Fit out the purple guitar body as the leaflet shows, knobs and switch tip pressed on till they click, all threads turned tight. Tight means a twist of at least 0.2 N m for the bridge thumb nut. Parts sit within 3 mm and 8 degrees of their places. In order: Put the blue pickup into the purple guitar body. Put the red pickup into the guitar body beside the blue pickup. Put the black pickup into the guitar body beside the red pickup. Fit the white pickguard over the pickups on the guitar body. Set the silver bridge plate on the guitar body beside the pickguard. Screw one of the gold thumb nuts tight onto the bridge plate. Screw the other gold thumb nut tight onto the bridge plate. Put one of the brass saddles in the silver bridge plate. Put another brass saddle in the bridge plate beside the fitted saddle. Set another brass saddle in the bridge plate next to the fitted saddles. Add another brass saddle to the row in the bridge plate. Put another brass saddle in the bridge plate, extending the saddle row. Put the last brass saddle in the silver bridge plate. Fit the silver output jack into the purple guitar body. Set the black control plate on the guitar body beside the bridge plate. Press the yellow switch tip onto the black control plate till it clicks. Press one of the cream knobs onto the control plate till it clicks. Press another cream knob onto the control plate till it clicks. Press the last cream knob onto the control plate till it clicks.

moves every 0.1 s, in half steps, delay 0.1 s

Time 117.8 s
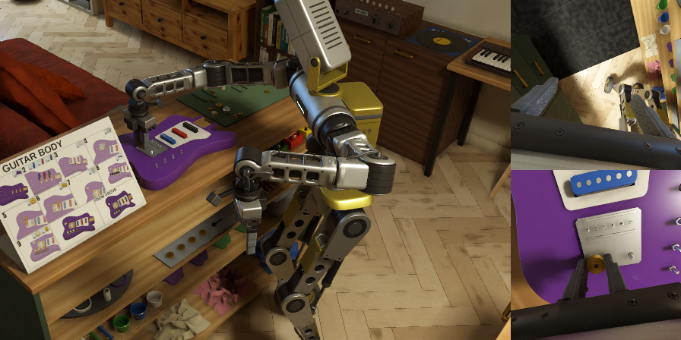C536 R413786667500600500579500439026e474733704 L505744510500600500476500597110e577694511

R500498497500500500509
hold
hold
R501502501500476500500
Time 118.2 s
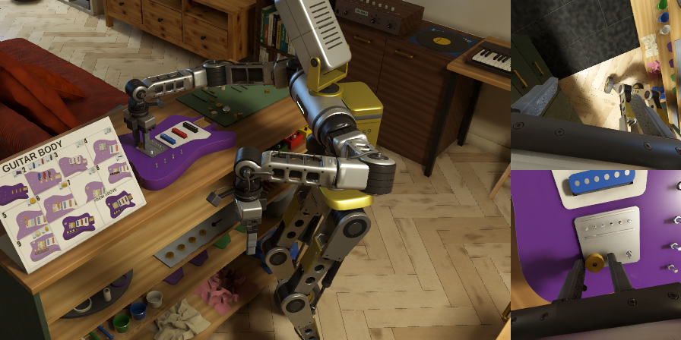C536 R413786666500600500579500438035e474733704 L505744510500600500476500597110e577694511

R501502501500434500500
R500502500500406500500
R500500500500398500500
R500500500500398500500
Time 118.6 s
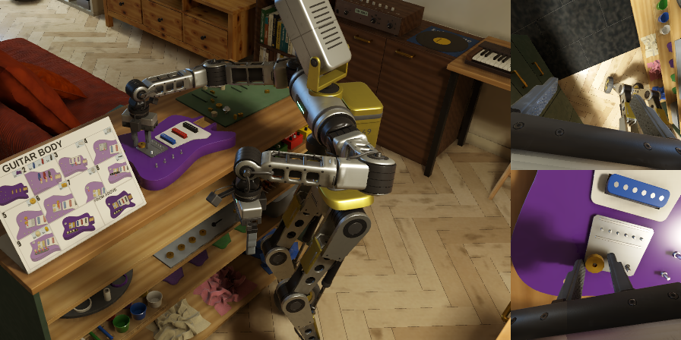C536 R413786666500600500599500486035e474732704 L505744510500600500476500597110e577694511

R499500501500398500500
R499500501500398500500
R500500500499396499500
R500500500499396499500
